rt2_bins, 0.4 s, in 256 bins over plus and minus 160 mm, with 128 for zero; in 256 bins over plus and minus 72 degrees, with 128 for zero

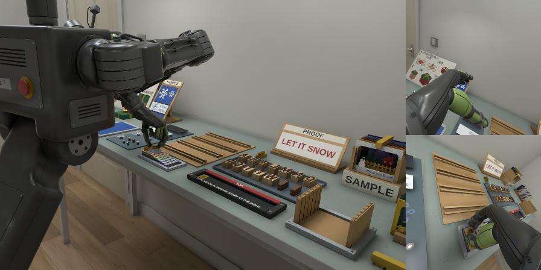R 372 -40 863, 0 0 -100, 52 -85 0, 18, tips 15 30 124, 24 64 125, 6 63 125, -10 41 62, -21 39 56. L 495 152 1175, 51 -69 -51, -86 -43 -26, 96, tips 15 12 123, 21 -106 124, 4 -106 125, -13 -107 122, -28 -104 102. Base. Camera -461 -714 1229, 83 48 -30, 51 -86 4

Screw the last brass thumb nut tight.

0 127 128 128 128 128 164 205 128 128 128 128 128 128 128 128 128 128 128 130 128 128 130 128 128 128 128 128 128 0 128 128 128 128 128 128 128 128 128 128 128 128 128 128 128 128 128 128
